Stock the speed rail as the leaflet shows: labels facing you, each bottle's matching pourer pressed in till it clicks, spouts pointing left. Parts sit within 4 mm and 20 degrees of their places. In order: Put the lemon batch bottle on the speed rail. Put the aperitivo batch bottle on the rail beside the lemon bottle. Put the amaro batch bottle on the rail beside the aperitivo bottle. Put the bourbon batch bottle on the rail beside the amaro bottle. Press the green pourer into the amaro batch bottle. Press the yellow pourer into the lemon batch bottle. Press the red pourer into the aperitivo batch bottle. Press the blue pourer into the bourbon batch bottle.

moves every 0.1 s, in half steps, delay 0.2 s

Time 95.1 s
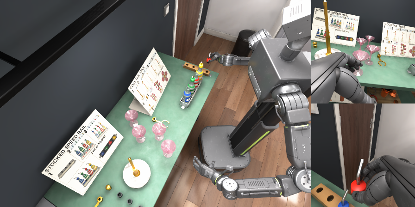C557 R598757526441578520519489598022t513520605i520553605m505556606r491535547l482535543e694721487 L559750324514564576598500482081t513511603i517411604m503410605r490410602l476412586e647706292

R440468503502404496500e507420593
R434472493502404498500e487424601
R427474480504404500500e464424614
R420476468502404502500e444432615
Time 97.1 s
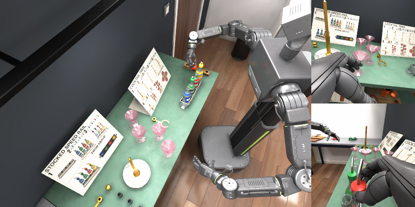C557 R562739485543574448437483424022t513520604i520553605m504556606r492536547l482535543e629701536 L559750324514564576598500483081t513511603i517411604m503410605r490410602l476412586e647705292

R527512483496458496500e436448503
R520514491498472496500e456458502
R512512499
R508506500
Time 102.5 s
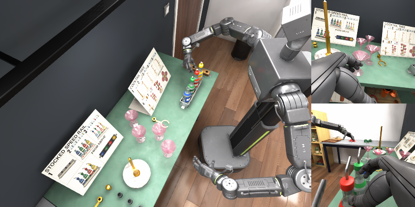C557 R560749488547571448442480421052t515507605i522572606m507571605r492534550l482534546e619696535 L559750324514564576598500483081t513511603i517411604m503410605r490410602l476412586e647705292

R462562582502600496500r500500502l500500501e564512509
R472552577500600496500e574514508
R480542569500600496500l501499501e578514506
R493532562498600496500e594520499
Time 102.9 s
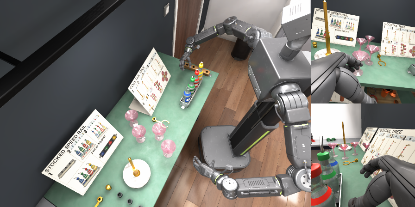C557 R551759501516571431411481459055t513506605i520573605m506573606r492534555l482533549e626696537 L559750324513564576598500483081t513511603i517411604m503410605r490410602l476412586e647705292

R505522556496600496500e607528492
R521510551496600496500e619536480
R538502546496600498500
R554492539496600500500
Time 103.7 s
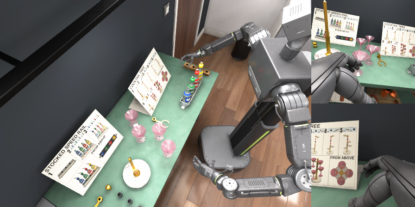C557 R552765518448569449422486561055t513506605i520573605m505573606r492534555l482533550e659704532 L559750324514564576598500482081t513511603i517411604m503410605r490410602l476412586e647705292

R648502504498602494500
R658512500498600492500
R658528498499598490500
R634554503499590490500
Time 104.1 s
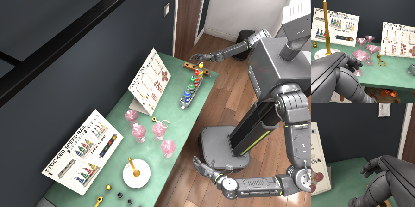C557 R574765521430571488471488595055t513506605i520573605m505573606r492534555l482533550e684715511 L559750324513564576598500482081t513511603i517411604m503410605r490410602l476412586e647705292

R600576509499578490500
R549580513498554494500
R511568515498532496500
R493544512
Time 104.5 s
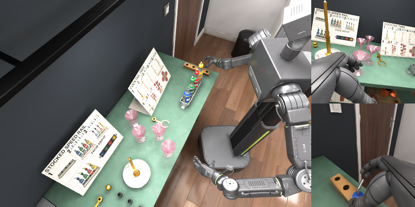C557 R593772523435574517513489599055t513506605i520573605m505573606r492534555l482533550e690722493 L559750324513564576598500483081t513511603i517411604m503410605r490410602l476412586e647705292

hold
hold
hold
hold
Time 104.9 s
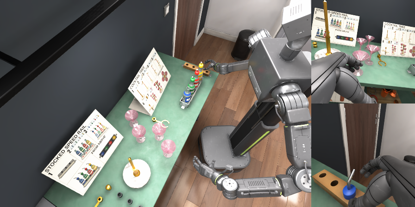C557 R594781525439575525527490596055t513506605i520573605m505573606r492534555l482533550e686728488 L559750324513564576598500483081t513511603i517411604m503410605r490410602l476412586e647705292

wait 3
R500502502
hold
hold
R500500502
hold
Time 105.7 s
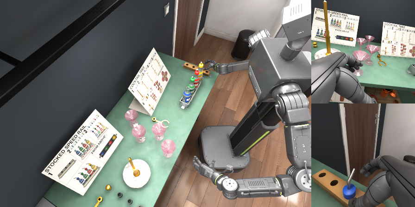C557 R594781525439575525527490596055t513506605i520573605m505573606r492534555l482533550e686728488 L559750324513564576598500483081t513511603i517411604m503410605r490410602l476412586e647705292

hold
R492510506t500505500i500495500m500495500
R485520509
R475534515m500495500
R469540516t500504500i500495500m500495500
R469538516t499504500i500495500m500495500
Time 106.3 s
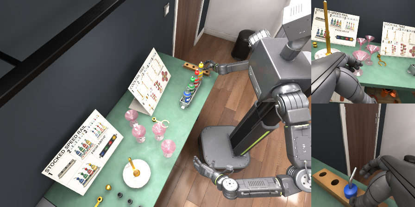C557 R592783526439575525527489596046t513510605i520568605m505568606r492534555l482533550e684730488 L559750324513564576598500483081t513511603i517411604m503410605r490410602l476412586e647705292

R475530513t499504500i500495500m500494500
R486520507t500504500i500494500m500494500
Rt500504500i500494500m500494500
Rt500504500i500494500m500494500
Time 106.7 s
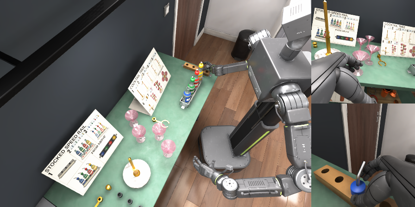C557 R588789528439575525527489596035t512514605i520562606m505562606r492534555l482533550e678733489 L559750324513564576598500483081t513511603i517411604m503410605r490410602l476412586e647705292

Rt500504500i500494500m500494500
Rt500505500i500494500m500494500
R500500502t500500499m500499500
Rt500506499i499497499m500496498
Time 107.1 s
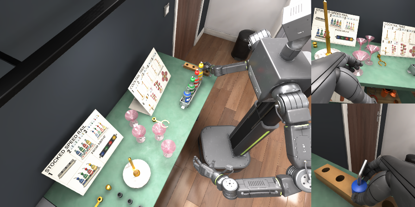C557 R588789528439575525527489596028t513517605i520557606m505557606r492534555l482533550e678733489 L559750324513564576598500483081t513511603i517411604m503410605r490410602l476412586e647705292

Rt501512497i498495498m499493497r500500498l500500498
Rt501515497i498494498
Ri499494498r500500497l501500498
Ri499493498m500492497l501500498
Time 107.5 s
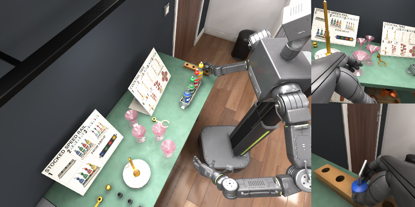C557 R588789528439575525527489596025t513518604i520555605m505556606r492534554l482533548e678733489 L559750324513564576598500483081t513511603i517411604m503410605r490410602l476412586e647705292

Rr500500498
R502492500t501514497r500500498l500500498
R500476502
R498458502500498500500t501515497r500500498l500500498
R496448502500494502500r500500498
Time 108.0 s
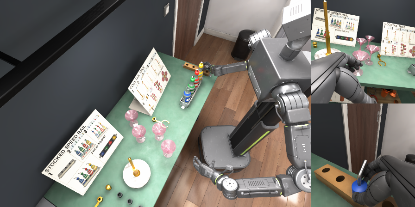C557 R588788528439575525527490596025t512518604i520555605m505556606r492534551l483533546e678733489 L559750324513564576598500483081t513511603i517411604m503410605r490410602l476412586e647705292

R484450499500480504500m500491497r500500498l500501498
R464464498502456508500t501515496r500501498
R444478493501434510500
R429486488501418514500
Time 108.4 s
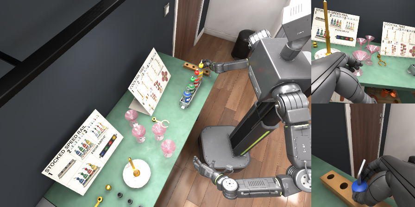C557 R585780528436574520518490598024t512519604i520554605m505557606r492534549l482533544e681729494 L559750324513564576598500483081t513511603i517411604m503410605r490410602l476412586e647705292

R421488482499410514500
R415486478499408512500m500490496r499501499l500501500
R411480471497406512500
R406474465495406510500
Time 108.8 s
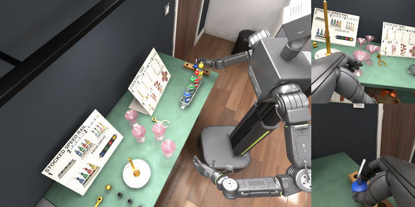C557 R572778525429569488473488596024t512519604i520554605m505557606r492535548l482534543e679721509 L559750324513564576598500483081t513511603i517411604m503410605r490410602l476412586e647705292

R402466457495404510500
R401458449496404508500
R399448439498404506500
R399440431498406504500e371466559
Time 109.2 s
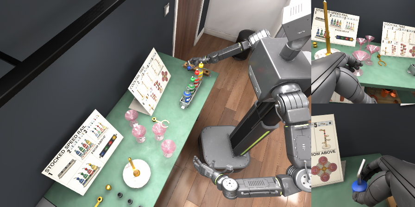C557 R557773517441564452430487570024t512519604i520554605m505557606r491535548l482535543e665715523 L559750324513564576598500483081t513511603i517411604m503410605r490410602l476412586e647705292

R404432423500406502500e364472543
R410426415500406500500
R423422408502406500500
R435420400504408500500
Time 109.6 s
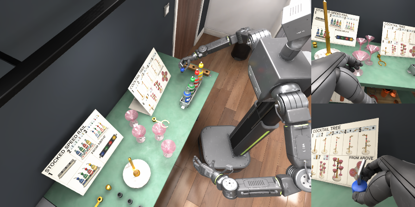C557 R542764503471563428404486526024t512519604i520554605m505557606r491535548l482535543e644711531 L559750324513564576598500483081t513511603i517411604m503410605r490410602l476412586e647705292

R449422395506408502500
R468426388506408504500
R486432381506406504500e374506455
R506438378506406504500e380498454
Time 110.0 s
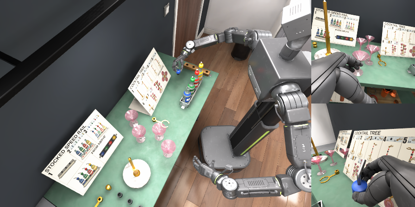C557 R534752487509564424404485476024t512519604i520554605m505557606r491535548l482535543e623711529 L559750324514564576598500483081t513511603i517411604m503410605r490410602l476412586e647705292

R525444375504406504500e388488454
R541448374504406506500e396478455
R555456377504410506500e406468459
R564466383502414506500e416462462
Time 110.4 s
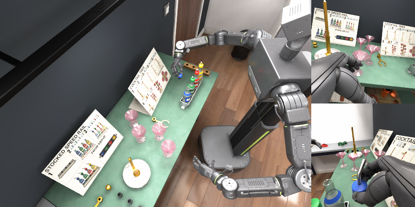C557 R537743467543566439429484432024t512519604i520554605m505557606r491535548l482535543e606710522 L559750324514564576598500482081t513511603i517411604m503410605r490410602l476412586e647705292

R561480401502428506500e430466466
R550498429500448504500e445474471
R534506456500468502500e465484480
R519506477500484502500e481492487
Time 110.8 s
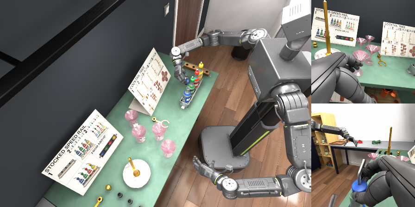C557 R546740451562569462463483409024t512519604i520554605m505557606r491535548l482535543e594705517 L559750324514564576598500483081t513511603i517411604m503410605r490410602l476412586e647705292

Re490496493
hold
hold
hold
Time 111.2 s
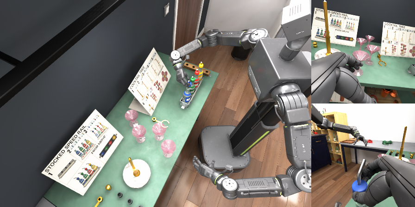C557 R549741448564569467470483406024t512519604i520554605m505557606r491535548l482535543e592704516 L559750324514564576598500482081t513511603i517411604m503410605r490410602l476412586e647705292

hold
Rt501515497i500495499m499489495r500501499l500501499
R504498502
hold
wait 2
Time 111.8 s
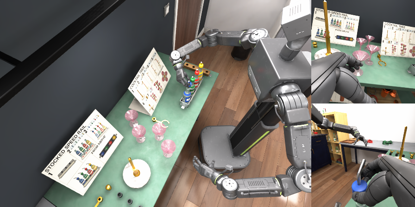C557 R549741448564569467470483406023t513519604i520553605m504556605r491536547l482535542e592704516 L559750324513564576598500483081t513511603i517411604m503410605r490410602l476412586e647705292

R500506500502502496500
R498512500502504494500e494496496
R498516500e492494496
R500516500e492492498
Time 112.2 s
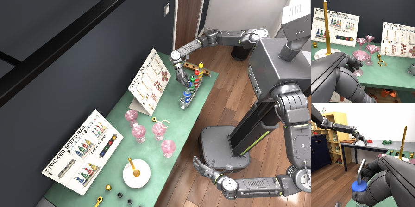C557 R549741448564569467469484406023t513519604i520552605m504556605r491536547l482536542e592704516 L559750324513564576598500483081t513511603i517411604m503410605r490410602l476412586e647705292

R502516500e494494498
R502512500e494494498
R502508502
hold
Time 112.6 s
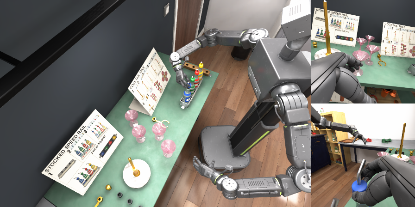C557 R548744448565568466468485407023t513519604i520552605m504556605r491536547l482536542e591703516 L559750324513564576598500483081t513511603i517411604m503410605r490410602l476412586e647705292

hold
hold
hold
R502512500t501523493i498493498m500486494r500500501l500499501
R504524500t502531488i498489496m500482491
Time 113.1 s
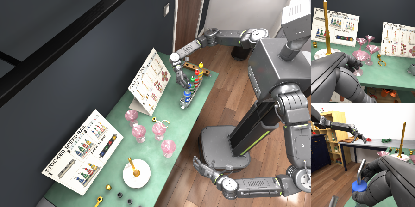C557 R548745448565568466468485407023t513519604i520552605m504556605r491536547l482536542e590702515 L559750324514564576598500483081t513511603i517411604m503410605r490410602l476412586e647705292

R504530502498500502500t502532488
R504530504494500504500t502532487i498488495m500480490r500500499
R504524504490500503500i498488496
R504522504490500503500
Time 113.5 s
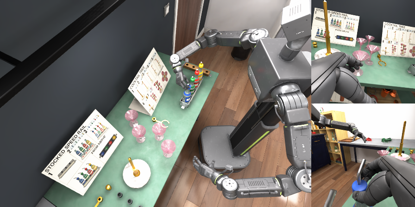C557 R548748448565568466468484407021t513520604i520551605m505556605r491536548l481535543e590704515 L559750324514564576598500483081t513511603i517411604m503410605r490410602l476412586e647705292

R504524502
R504524502
Rt501531487i496485494m497481492
hold
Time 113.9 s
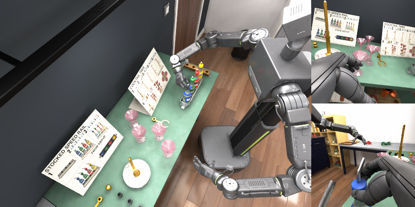C557 R548750448564567462468478408021t516521604i522553605m507557606r492536547l481535543e591706513 L559750324513564576598500483081t513511603i517411604m503410605r490410602l476412586e647705292

hold
hold
R504508500t499516496i497492498m500490497
R502498502500500500500t500499500i500499500m501500500
R502496502i500501500m501501500
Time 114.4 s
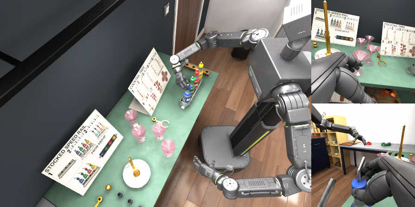C557 R548750448564567462468478408020t517522604i523554605m505558606r492536547l481535543e591706513 L559750324513564576598500483081t513511603i517411604m503410605r490410602l476412586e647705292

Rt500499500i500501500m500501500
Rt500499500i500502500m500502500
R504494502t500498500i500503500m500502500
R492486508502502500500t498492500i501511500m500508499r500500502l500500501
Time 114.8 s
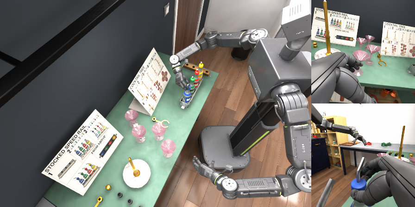C557 R548750448564567462468478408025t517520604i524555605m505560606r492536547l481535543e591706514 L559750324514564576598500483081t513511603i517411604m503410605r490410602l476412586e647705292

R473474513504506502500t497487500i499516500m500512499r500499503l501498503
R445456509512526505500t497484500i499518500m500515499r500498506l501499505
R424440504520546507500t497488501i497512500r500499504l501499503e495454524
R422420506528560501500i497506500m500505500r500500503
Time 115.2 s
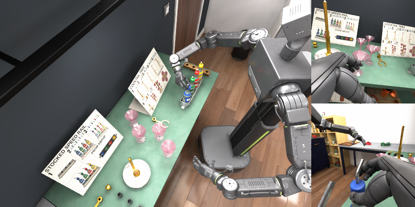C557 R546747449563568462467479408045t515511604i524568606m505569606r492535549l482533545e590704514 L559750324513564576598500483081t513511603i517411604m503410605r490410602l476412586e647705292

R431408512528564493500t499498500r500500502l500500501
R449414515525554487500
R465432514517542487500r500500502l500500501
R480458509511526491500l500500501
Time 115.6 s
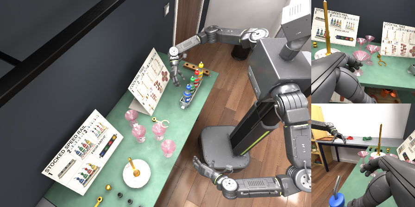C557 R533735450550574455440492420062t513502605i520576606m505577605r492534553l482533548e591694520 L559750324514564576598500482081t513511603i517411604m503410605r490410602l476412586e647705292

Rl500500501
Rr500499501
Rl501500501
hold
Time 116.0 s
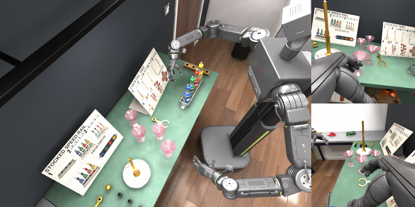C557 R529728452547574452429500430062t513502604i520576606m505577605r492534555l482533549e591691522 L559750324514564576598500483081t513511603i517411604m503410605r490410602l476412586e647705292

hold
hold
hold
hold
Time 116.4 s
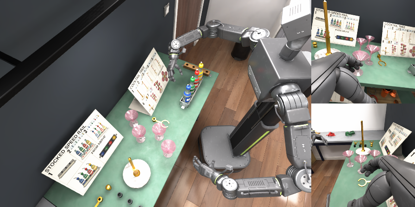C557 R529728452547574452428500430062t513502604i520576606m505577605r492533556l482533550e591691522 L559750324513564576598500483081t513511603i517411604m503410605r490410602l476412586e647705292

hold
hold
hold
hold
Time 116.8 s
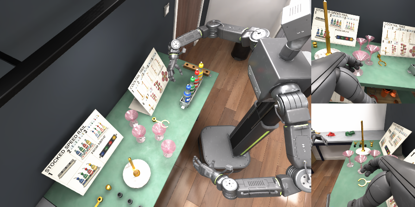C557 R529728452547574452429500430062t513502604i520576606m505577605r492533556l482533550e591691522 L559750324514564576598500483081t513511603i517411604m503410605r490410602l476412586e647705292

done
